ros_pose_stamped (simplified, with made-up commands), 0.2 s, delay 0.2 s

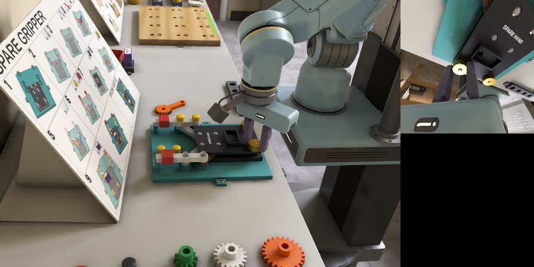R 380 399 899, 0 1 -100, 69 -72 0, 25. Camera 583 1030 1337, -14 -82 -55, -99 12 7
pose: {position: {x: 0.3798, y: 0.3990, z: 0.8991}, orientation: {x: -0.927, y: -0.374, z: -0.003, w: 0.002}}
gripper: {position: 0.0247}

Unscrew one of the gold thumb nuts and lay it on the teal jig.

pose: {position: {x: 0.3833, y: 0.4064, z: 0.8991}, orientation: {x: -0.742, y: -0.671, z: 0.000, w: 0.000}}
gripper: {position: 0.0149}
